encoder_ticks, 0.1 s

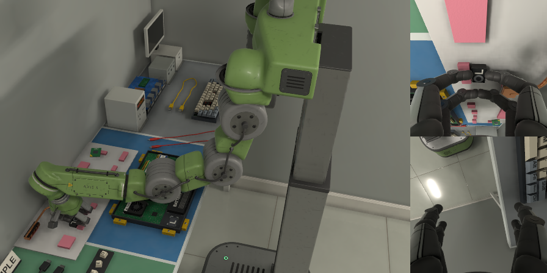R joints 82 -16 79 47 124 143 57, 139 -613 80, 0 0 -100, 96 -27 0, 126, tips 18 -74 147, 18 74 147, -18 74 147, -18 -74 147. L joints 17 14 41 44 69 -135 -145, 560 267 17, -2 -32 -95, 100 -3 -1, 18, tips 18 17 130, 18 -17 130, -18 -6 129, -18 6 130. Torso joints 680. Base. Camera -48 1121 1109, 18 -77 -62, -97 -25 2
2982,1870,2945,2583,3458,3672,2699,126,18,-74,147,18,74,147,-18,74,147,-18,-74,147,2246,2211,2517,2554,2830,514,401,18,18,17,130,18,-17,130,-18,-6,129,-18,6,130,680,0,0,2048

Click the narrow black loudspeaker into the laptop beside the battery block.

2983,1870,2945,2583,3458,3672,2698,126,18,-74,147,18,74,147,-18,74,147,-18,-74,147,2247,2187,2563,2554,2854,484,445,4,18,13,128,18,-12,128,-18,-2,128,-18,1,127,680,0,0,2048
